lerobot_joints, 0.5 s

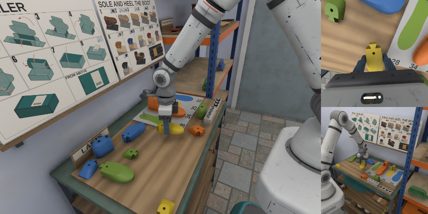R joints -19 31 113 -1 36 -15, 520 159 74, 0 0 -100, 57 -82 1, 50. Torso joints 482. Base. Camera 145 565 501, 61 -61 -51, -73 -68 -7
{"j1.pos": -19.2, "j2.pos": 31.0, "j3.pos": 113.1, "j4.pos": -0.5, "j5.pos": 35.8, "j6.pos": -15.4, "grip.pos": 45, "t1.pos": 482.1, "forward.pos": 0.0, "left.pos": 0.0, "turn_left.pos": 0.0}

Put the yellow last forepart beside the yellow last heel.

{"j1.pos": -8.3, "j2.pos": 31.6, "j3.pos": 102.9, "j4.pos": -5.6, "j5.pos": 44.1, "j6.pos": -14.0, "grip.pos": 36, "t1.pos": 482.1, "forward.pos": 0.1, "left.pos": 0.0, "turn_left.pos": 0.0}
